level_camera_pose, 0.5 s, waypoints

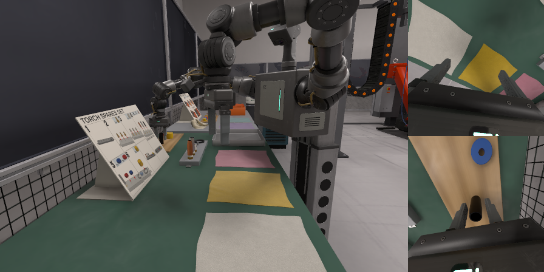R -265 305 1280, 0 100 0, -99 0 10, 40. L 34 133 584, 0 100 0, -22 0 98, 110. Base. Camera 349, -1 23 97, 100 3 0
R434576570500600500401500510040 L509533396500600500478500598110 B500500500

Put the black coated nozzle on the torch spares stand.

R434577570500600500401500510000
